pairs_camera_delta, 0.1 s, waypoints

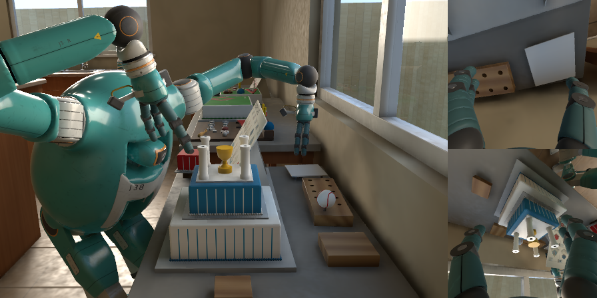R -107 -20 821, 31 85 43, -54 -21 81, 126, tips 0 -72 145, 12 71 147, -12 71 147. L 268 -8 1360, 0 97 24, 31 -23 92, 126, tips 0 82 141, 12 -81 143, -12 -81 143. Base. Camera 474, -2 -97 -26

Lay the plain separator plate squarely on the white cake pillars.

R: position x=+0 y=+1 z=-1 rotation rx=-0.4 ry=-0.2 rz=+0.5 grip=-1 thumb thumb_x=+0 thumb_y=+0 thumb_z=+0 index index_x=+0 index_y=+0 index_z=+0 middle middle_x=+0 middle_y=+0 middle_z=+0 | L: position x=+16 y=+30 z=+62 rotation rx=+0.4 ry=-13.3 rz=-3.9 thumb thumb_x=+0 thumb_y=+1 thumb_z=+0 index index_x=+0 index_y=+0 index_z=+0 middle middle_x=+0 middle_y=-1 middle_z=+0 | base forward=+0 left=+0 turn_left=+0.0
